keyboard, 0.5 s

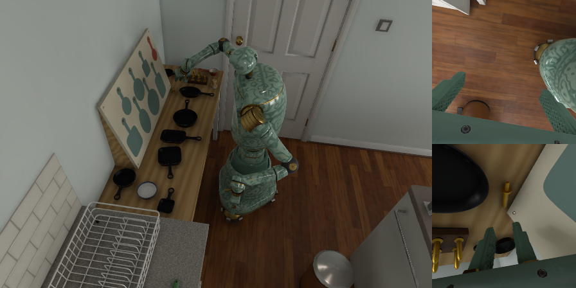R -219 1324 1846, -40 85 35, -86 -20 -47, 26. L 170 1522 940, -2 100 1, 20 0 98, 110. Base. Camera 2218, 3 73 68, 100 -4 0

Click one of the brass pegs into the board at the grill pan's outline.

R> a9 f29 s8 i1 e2 l2
